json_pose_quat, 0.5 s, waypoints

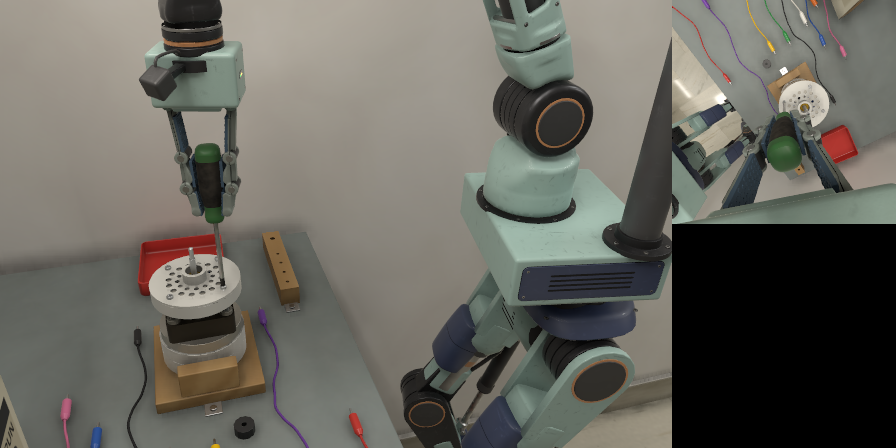R 489 145 296, 0 1 -100, 100 -9 0, 26. Base. Camera 385 810 642, -6 -86 -51, -100 7 0
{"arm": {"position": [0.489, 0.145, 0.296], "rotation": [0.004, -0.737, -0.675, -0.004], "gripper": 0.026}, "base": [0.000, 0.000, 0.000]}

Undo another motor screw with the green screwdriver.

{"arm": {"position": [0.487, 0.141, 0.293], "rotation": [0.003, -0.353, -0.936, -0.002], "gripper": 0.000}}
